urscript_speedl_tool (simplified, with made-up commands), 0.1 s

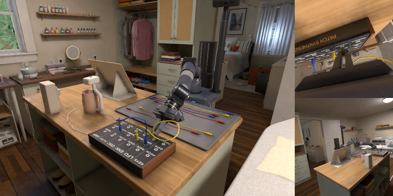R 29 395 662, -55 57 -61, 73 -2 -68, 11. Base. Camera 470, 0 34 94, 100 1 0

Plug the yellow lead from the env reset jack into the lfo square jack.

speedl(in_tool([0.025, -0.002, 0.016, 0.01, 0.07, -0.03]), a=5)
rq_move(255)
set_base([0.000, 0.000, 0.00])
